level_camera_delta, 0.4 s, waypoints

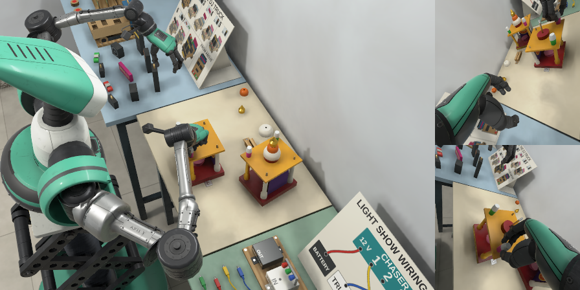R -85 1090 886, 1 100 2, 29 -2 96, 12, tips 15 33 124, 24 60 125, 6 59 125, -10 43 56, -22 42 51. L -183 1045 1233, 1 100 -1, -94 1 35, 56, tips 15 -11 124, 24 -82 126, 6 -82 125, -10 -40 66, -22 -39 60. Base. Camera 1265, 0 77 64, 100 0 0

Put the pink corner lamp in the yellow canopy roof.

R500500500500500500505t500497500i500503500m500503500r500500500l500500500 L573532476491463496507t500502500i500498500m500496500r500500500l501501499 B500500500
